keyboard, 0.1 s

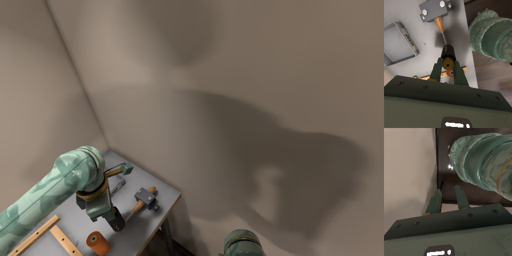R 105 645 110, 0 100 1, -27 1 -96, 33. L -236 528 237, -1 100 0, 43 1 -90, 25. Base. Camera 1517, 0 66 75, 100 0 0

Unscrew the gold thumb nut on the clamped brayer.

L> q12 x25
